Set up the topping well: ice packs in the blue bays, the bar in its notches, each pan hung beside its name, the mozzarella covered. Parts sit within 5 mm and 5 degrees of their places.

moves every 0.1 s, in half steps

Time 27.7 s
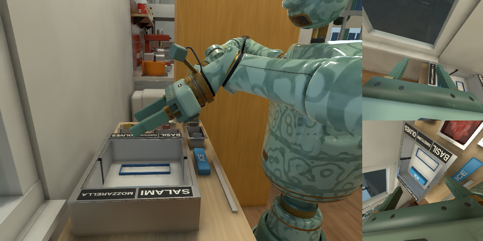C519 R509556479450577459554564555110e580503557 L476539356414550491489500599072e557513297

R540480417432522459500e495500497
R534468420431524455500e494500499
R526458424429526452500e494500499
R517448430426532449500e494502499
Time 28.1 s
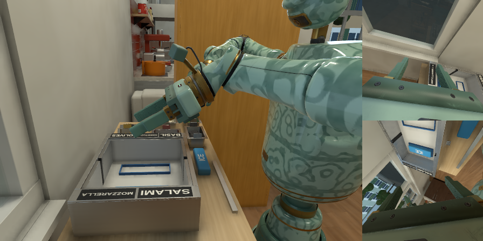C519 R515550464463565434579560514110e578503556 L476539356414550491489500599072e557513297

R506438440427536446500e494500499
R495434452427540444500e496498499
R482434463428544442500e494502499
R468438478428546440500e494502499
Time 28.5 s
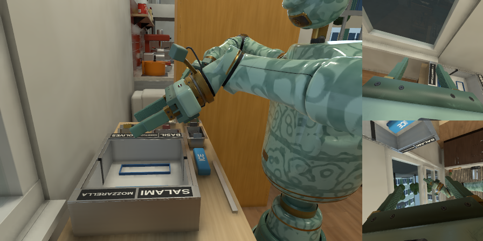C519 R514536453461538416592515464110e577502556 L476539356414550491489500599072e557513297

R457444492430548438500
R447452506433550437500
R442464519433552435500
R439480533437554436500
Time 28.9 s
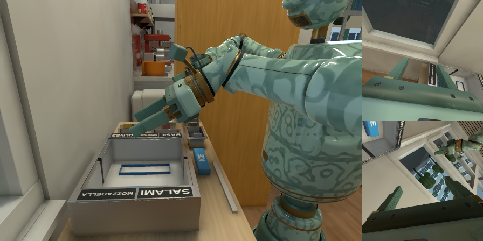C519 R502526454443517420564449443110e575501555 L476539356414550491489500599072e557513297

R441498541441556437500e492504498
R445510549445556438500
R452524554451556439500
R462536557454556442500
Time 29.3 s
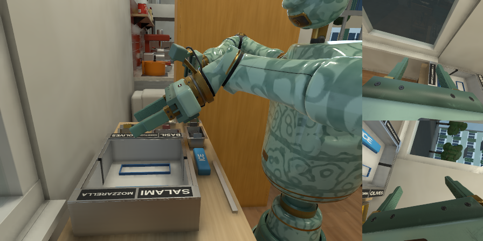C519 R489529466420522444500407464110e574501554 L476539356414550491489500599072e557513297

R474548558458554443500e495498497
R485556556462554444500e493500496
R495560554468554445500e493496496
R508564551473552448500e491496494
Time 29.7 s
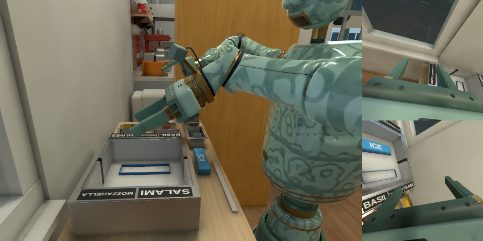C519 R487542478416544468453412501110e572501553 L476539356414550491489500599072e557513297

R519564548477550451500e493494494
R529562544481546452500e493496494
R534556539484542455500e493498494
R539552534487540458500e493494494
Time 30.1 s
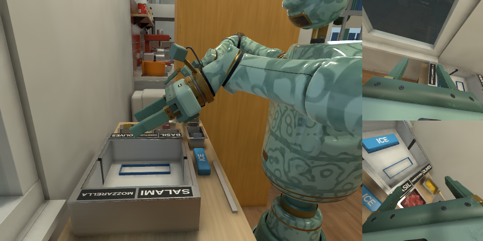C519 R493555487428568486431435533110e572500553 L476539356414550491489500599072e557513297

R543546529491538461500e491496494
R544540523492534465500
R542534520493530470500
R541528518496526472500
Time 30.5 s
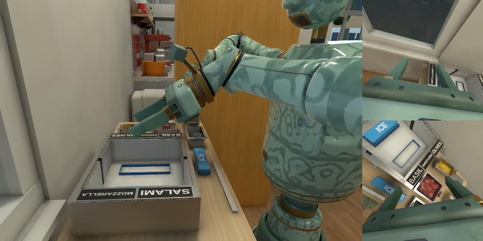C519 R501563491444582495428454552110e571500552 L476539356414550491489500599072e557513297

R538524513498520475500e495500497
R533518510499516479500e495502497
R527514508500514484500e497496497
R521508507501512488500e497498497
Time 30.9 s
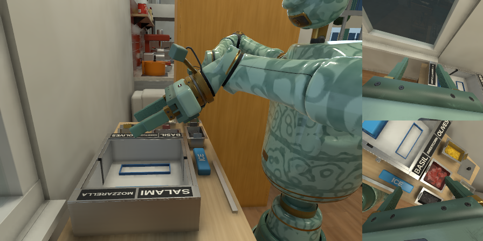C519 R509567494457590501430466562110e570499552 L476539356414550491489500599072e557513297

R516506504500508490500
R510504502499504494500
R504500501
hold
hold
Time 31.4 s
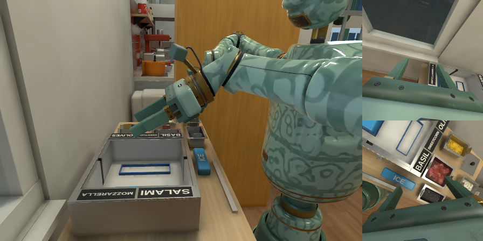C519 R511568494462592502431470565110e570499551 L476539356414550491489500599072e557513297

R506510493501492496497
R511522488502484492492
R514534483503478488500
R517540479501472486495
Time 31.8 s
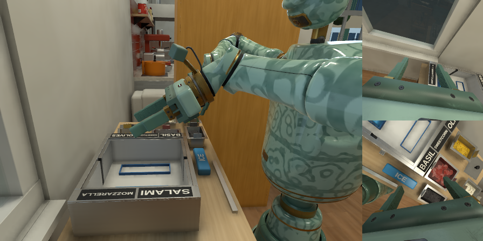C519 R513573492467594500423473557102e568501551 L476539356414550491489500599072e557513297

R520542478502470484500
R520542478501470486495
R520542478499470485500
R522542478497468485494
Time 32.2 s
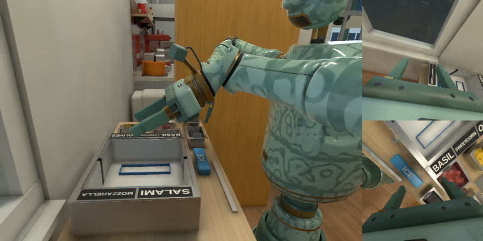C519 R516581488477597495410481540092e563505549 L476539356414550491489500599072e557513297

R522540478497468487500
R520540478496470489496
R519538480496472489500
R517536481496474489497
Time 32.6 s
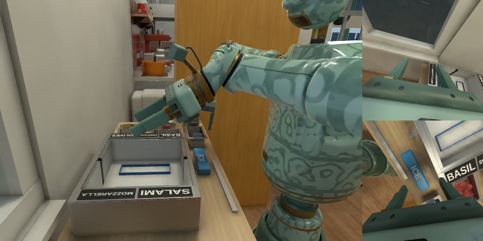C519 R521591482490599488401492515082e558510547 L476539356414550491489500599072e557513297

R514530483496476491500
R514526485496480493500
R511520488495484495500
R508516492497488495497
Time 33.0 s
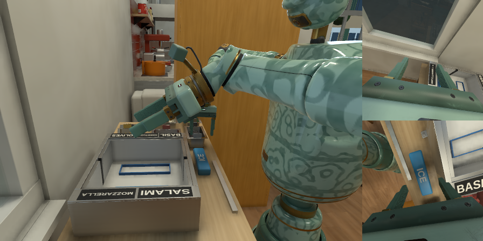C519 R523597479498599484400498499079e555515546 L476539356414550491489500599072e557513297

R508512494499492498500
R505506497498494500500
R502502499
hold
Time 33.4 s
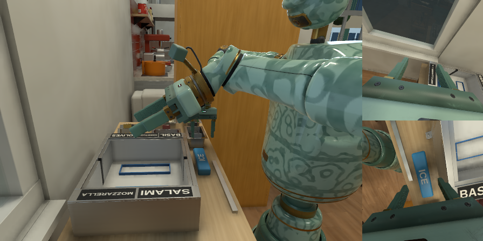C519 R524599478501599483400500494076e555516545 L476539356414550491489500599072e557513297

hold
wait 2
R502528500
R502558500500500498496
R500576502
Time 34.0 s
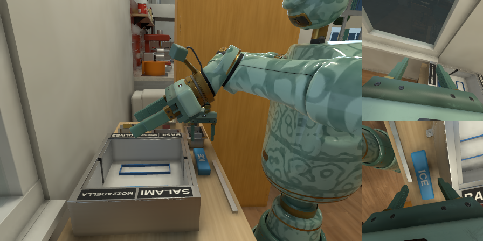C519 R525606478501599483400500494073e553520544 L476539356414550491489500599072e557513297

R500584502498500500497e485546486
R502582500
R502576500
R502558500
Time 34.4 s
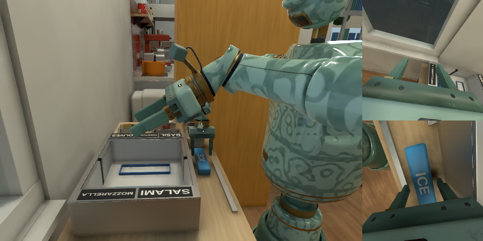C519 R524624478502598483400501494070e550530541 L476539356414550491489500599072e557513297

R502536500
R500516500
hold
hold
R502498500500502500460
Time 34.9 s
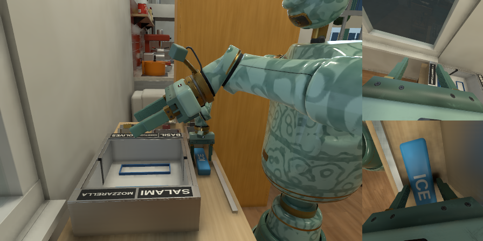C519 R524629479502598482400501494070e550533540 L476539356414550491489500599072e557513297

R502498500500502500460
R500500500500500500460
R500500500
hold
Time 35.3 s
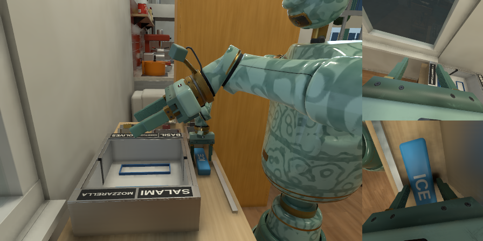C519 R524629479502598482400501495056e550534541 L476539356414550491489500599072e557513297

hold
R502498500500500500490
R502498500500500500490
R500498500500500500490
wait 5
R502496499
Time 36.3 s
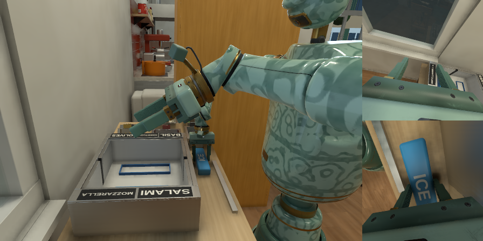C519 R524629479502598482400501495055e550534541 L476539356414550491489500599072e557513297

hold
hold
hold
R500468500
R500436502
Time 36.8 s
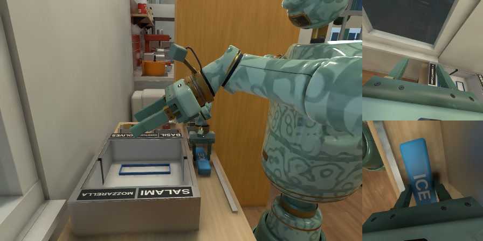C519 R525626479502598482400501495055e550532541 L476539356414550491489500599072e557513297

R498410501
R498392500
R500386500502500500500
R496390499502502500500e518432510
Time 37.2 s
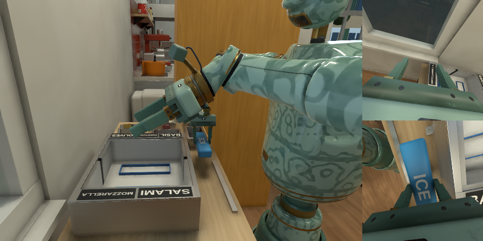C519 R524604479501599483400500495055e554519545 L476539356414550491489500599072e557513297

R482410496500512498500e507440497
R467432490502524499500
R454462485504532499500
R449484482504534499500
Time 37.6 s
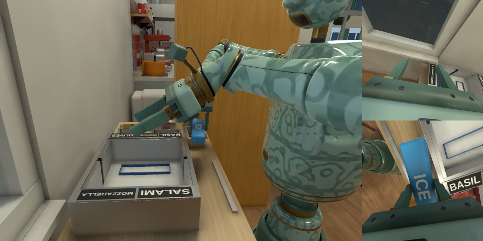C519 R518590477499599485401501511055e553509542 L476539356414550491489500599072e557513297

R449494482502536499500
R450496484502536500500
R452498485502536500500
R451498482502536500500
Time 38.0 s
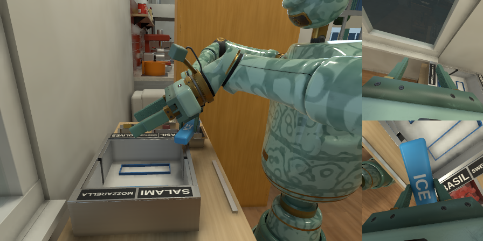C519 R507590473497599487408502538055e546507534 L476539356414550491489500599072e557513297

R451498482502536500500
R450500484501536502500
R450500484501536502500
R450498484501536502500
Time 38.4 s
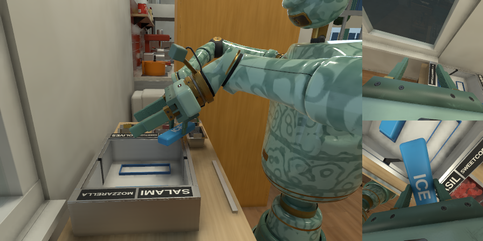C519 R495590469493599490422501563055e540506526 L476539356414550491489500599072e557513297

R451498482501536502500e477494458
R453500483501536502500e478494454
R450498484501536502500e480496454
R450498484499536504500
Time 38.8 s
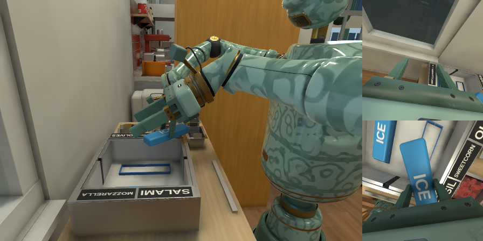C519 R484591465490599493443500582055e535506516 L476539356414550491489500599072e557513297

R450498484499536504500
R450498484499536504500
R453498483499536504500e486522466
R457498484499532504500e487524468
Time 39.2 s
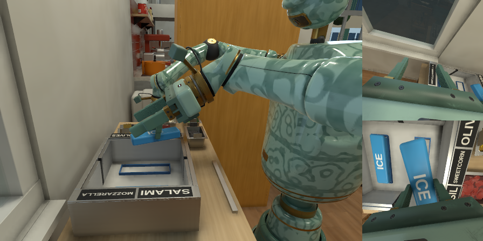C519 R473591462487599496468500595055e531509507 L476539356414550491489500599072e557513297

R462498489499528504500
R467500490499524504500
R475498492499520504500
R481496493500516502500
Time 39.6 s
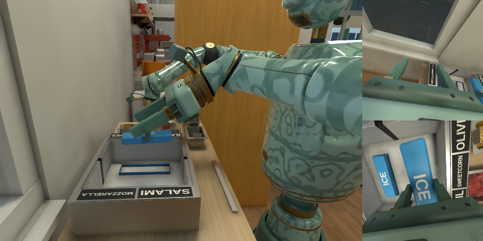C519 R465591459484599498487500599055e529513500 L476539356414550491489500599072e557513297

R487496495500510502500
R491498496500506502500
hold
hold
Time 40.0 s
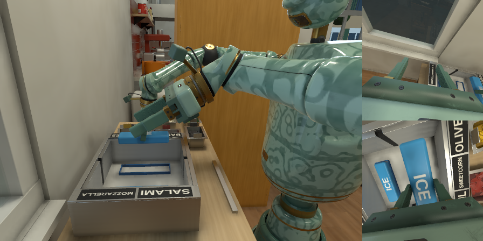C519 R463591458483599499492500600055e528514497 L476539356414550491489500599072e557513297

hold
hold
hold
R502522500500500502500e497522505
R504550501499500504500e494540507
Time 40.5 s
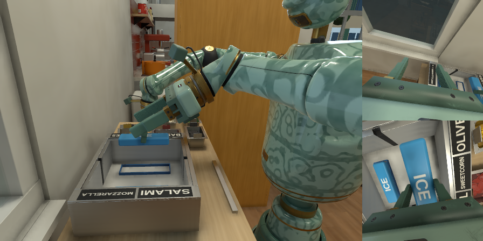C519 R463595459482598499492500600055e528516497 L476539356414550491489500599072e557513297

R504570501499500506500
R502576500499500506500
R502578499498500508500
R502574499498500508500
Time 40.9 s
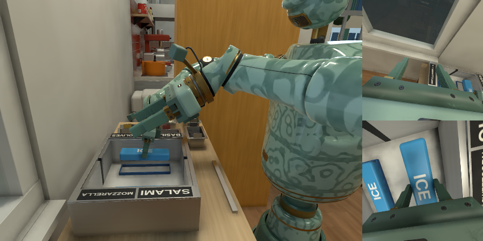C519 R463613459478597498493501600055e528526497 L476539356414550491489500599072e557513297

R502560500498500508500
R502542500e504536501
R502526500
R504516501
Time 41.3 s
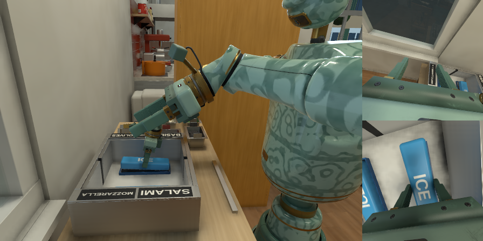C519 R463622459475597497493501600055e528535497 L476539356414550491489500599072e557513297

R506508499
R508504500
R506506501500500498500
R504512501502500492500
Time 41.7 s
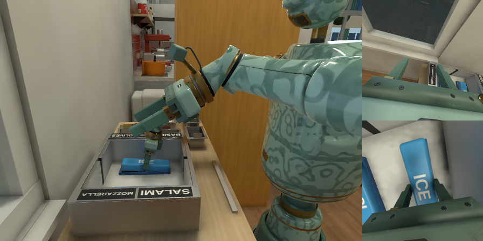C519 R463623459475597497493501600055e529536497 L476539356414550491489500599072e557513297

R502514499502498490500
R500512498502498492500
R502508499501500496500
hold
